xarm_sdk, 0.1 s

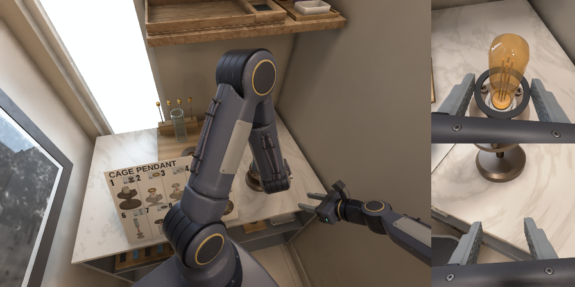R 471 121 838, -8 70 -71, 99 12 0, 50. L 447 322 911, 58 57 -59, 70 -72 -1, 67. Base. Head 54 50. Camera 19 63 1540, 38 52 -77, 81 -59 0
right.set_servo_cartesian([471.2, 121.0, 837.6, 180.0, -44.8, 96.7])
right.set_gripper_position(387)
left.set_servo_cartesian([446.7, 322.1, 910.6, -179.5, -53.9, 43.8])
left.set_gripper_position(519)
base.move(0.0, 0.0, 0.0)
head.move(53.9, 50.0)

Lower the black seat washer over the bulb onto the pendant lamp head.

right.set_servo_cartesian([471.1, 121.0, 837.6, 180.0, -44.8, 96.7])
left.set_servo_cartesian([446.1, 321.3, 874.2, -179.6, -53.9, 43.8])
left.set_gripper_position(505)
head.move(53.7, 50.0)
